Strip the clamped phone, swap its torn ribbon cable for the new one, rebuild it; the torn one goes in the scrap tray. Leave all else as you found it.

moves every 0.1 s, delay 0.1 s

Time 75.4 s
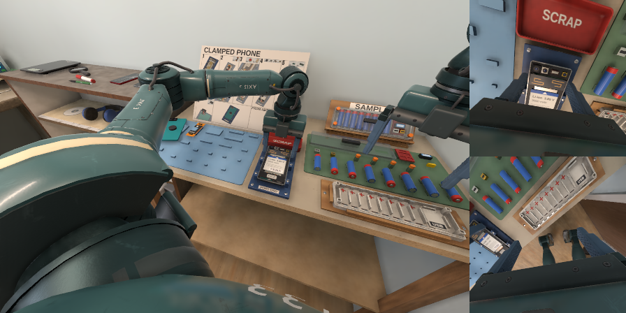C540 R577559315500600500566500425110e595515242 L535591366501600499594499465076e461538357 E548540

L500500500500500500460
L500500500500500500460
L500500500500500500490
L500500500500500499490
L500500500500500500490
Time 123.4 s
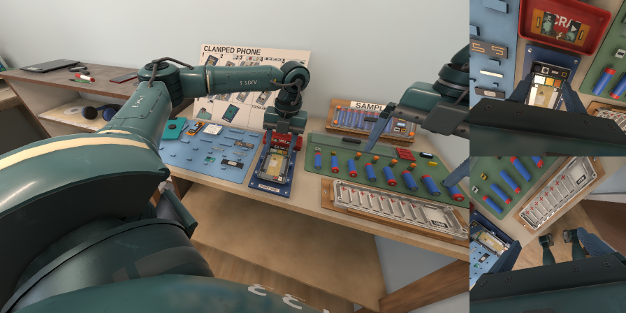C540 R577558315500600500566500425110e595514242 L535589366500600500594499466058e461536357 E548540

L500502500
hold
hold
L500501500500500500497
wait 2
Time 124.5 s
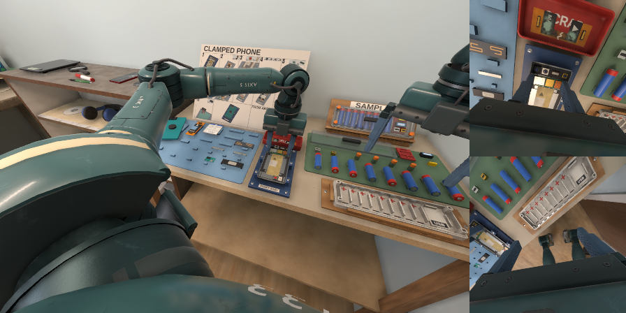C540 R577558315500600500566500425110e595514242 L535590366500600500594500467051e461536357 E548540

L500496500
L499491500
L492487504
L482486509
L469489517
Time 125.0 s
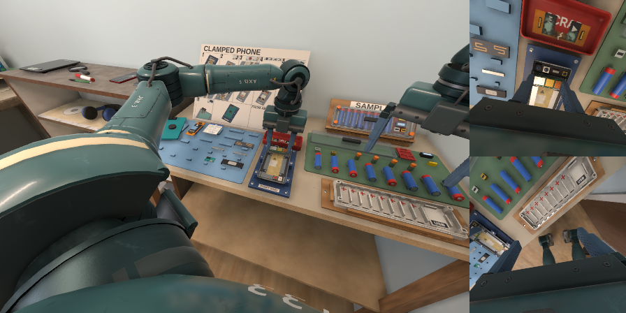C540 R577558315500600500566500425110e595514242 L534587367500600500594500467051e460535357 E548540

L460494522
L454498525500501500500
L452499525
L451500526
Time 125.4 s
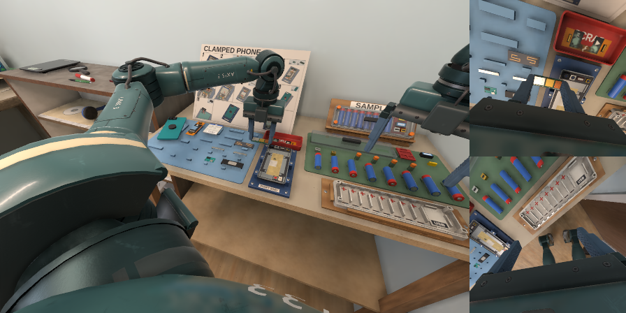C540 R577558315500600500566500425110e595514242 L519584375500600500594500466051e447536355 E548540

L452500526
L453502525
L455506523
L465516518
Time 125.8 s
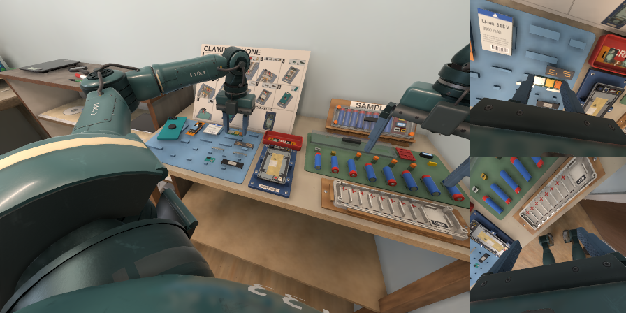C540 R577558315500600500566500425110e595514242 L499584386501600500594499466051e434538350 E548540

L477524512500501500500
L488525507
L495520503
L499514500
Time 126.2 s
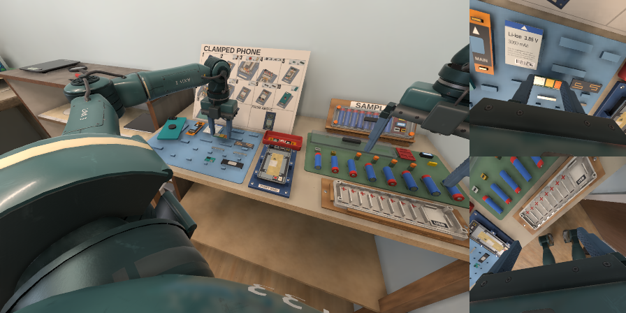C540 R577558315500600500566500425110e595514242 L488592392501600499594499465051e428540347 E548540

L500510500
L500505500
hold
hold
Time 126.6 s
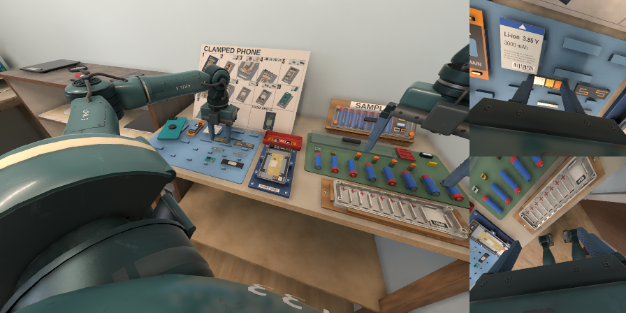C540 R577558315500600500566500425110e595514243 L488596392501600500594499465051e428541347 E548540

L501501500500500500507
hold
L500500500
hold
L500500500
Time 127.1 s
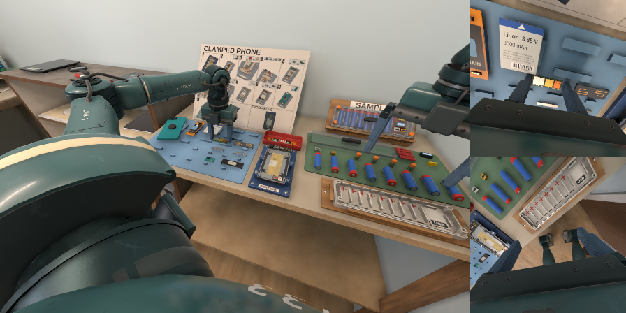C540 R577558315500600500566500425110e595514242 L488596392500600500594499465058e428541347 E548540

hold
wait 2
L500495500500500500530
L500488500500499500500
L498482502500496500500
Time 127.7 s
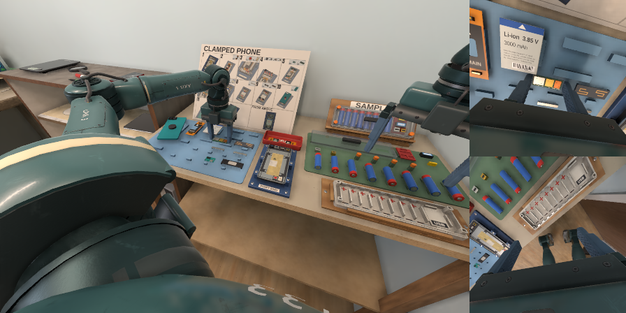C540 R577558315500600500566500425110e595514242 L488596392501600500594499465063e428541347 E548540

L495480504500492500500
L491482506500487500500
L490486507500483500500
L489490508500481500500
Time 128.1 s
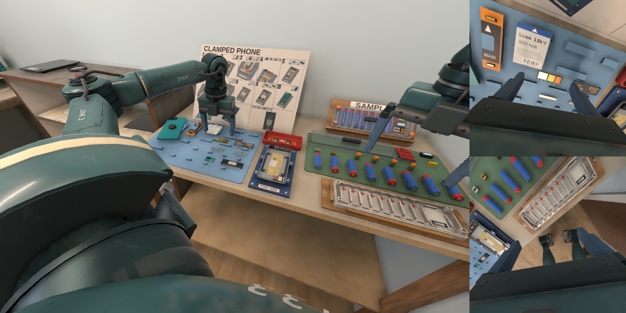C540 R577558315500600500566500425110e595514242 L486588393501600500597499475088e427540347 E548540

L488493508500481500500
L488495508500481500500
L488497508500481500500
L488498508500481500500
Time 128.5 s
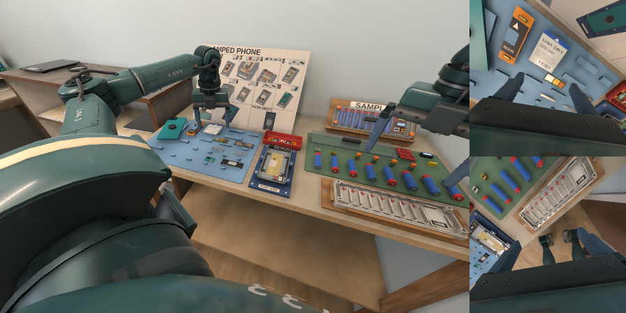C540 R577558315500600500566500425110e595514242 L482585396501600500600499502088e426540346 E548540

L488499508500481500500
L488499508500481500500
L488499508500481500500
L488500508500481500500
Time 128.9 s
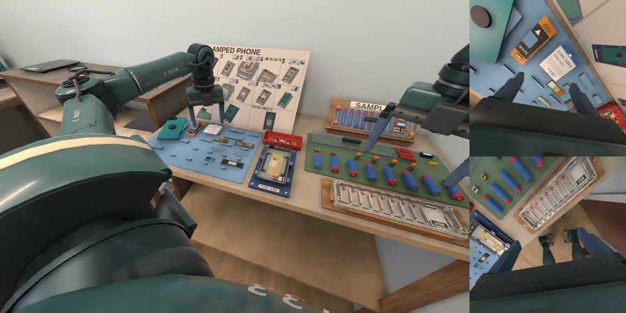C540 R577558315500600500566500425110e595514242 L477584399501600500597499526088e425540346 E548540

L488500508500481500500
L488500509500481500500
L488500509500481500500
L489500508500481500500
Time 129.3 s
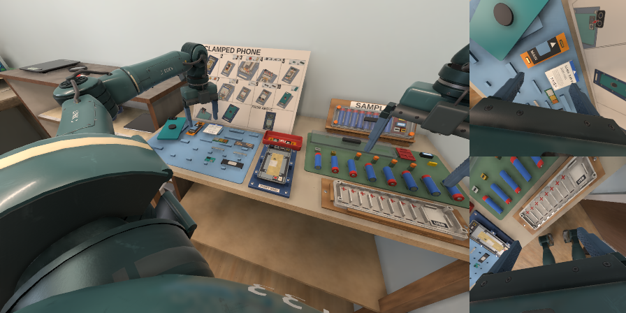C540 R577558315500600500566500425110e595514242 L472584403501600500584499554088e425540346 E548540

L489500508500481500500
L488501508500481500500
L488502508500481500500
Re500500500 L488503508500482500500e500496500
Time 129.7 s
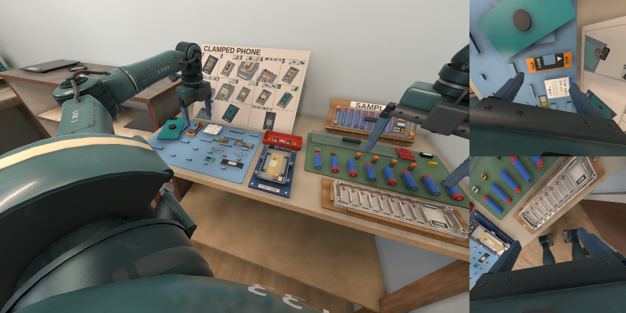C540 R577558315500600500566500425110e595514242 L467584407501600500566499575088e425540346 E548540

L488505508500482500500
L490507507500483500500
L491511506500485501500
L494512504500490501500
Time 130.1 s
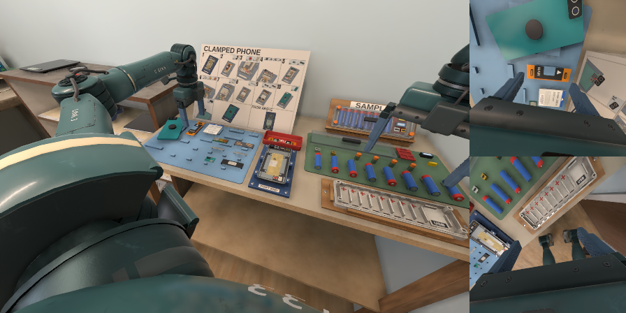C540 R577558315500600500566500425110e595514242 L462586410501600500544500590088e424539345 E548540

L496511502500495500500
L499507501
hold
hold
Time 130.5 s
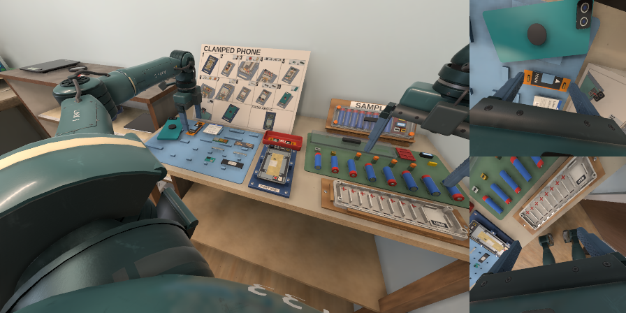C540 R577558315500600500566500425110e595514242 L460590411501600500535500594088e424540345 E548540

hold
hold
L501504499
L502508499
L502510499
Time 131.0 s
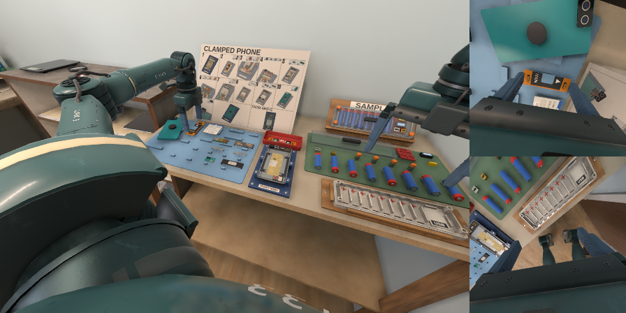C540 R577558315500600500566500425110e595514242 L461592411501600500535500594088e424540345 E548540

L502509499
hold
L500502500
hold
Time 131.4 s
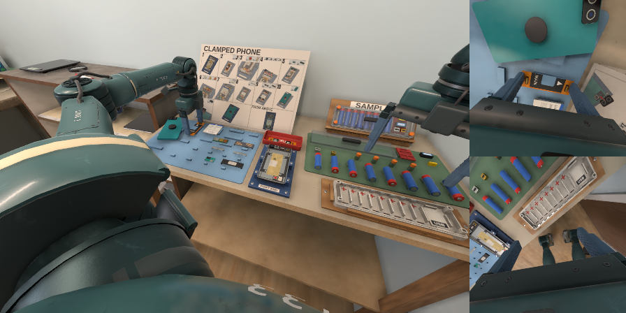C540 R577558315500600500566500425110e595514242 L462595411501600500535500594088e424540345 E548540

hold
L500500500500500500497
hold
L500500500500500500497
L500500500500500500497
hold
